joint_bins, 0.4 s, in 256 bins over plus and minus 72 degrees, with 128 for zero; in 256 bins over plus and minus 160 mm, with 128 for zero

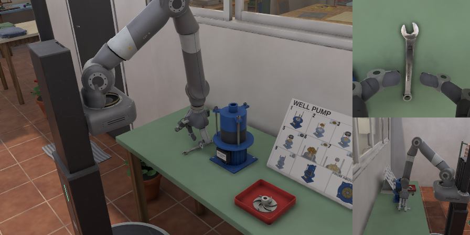R joints 23 46 11 127 -14 10 -96, 446 -52 34, 1 11 -99, -1 99 11, 30, tips 0 -29 158, 30 125 157, 0 24 160, -30 125 157. Torso joints 840. Camera -330 -1245 891, 44 78 -45, 85 -53 -8

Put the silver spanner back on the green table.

123 125 126 129 129 129 131 45 128 128 128 128 128 128 128 128 128 128 128 128 128
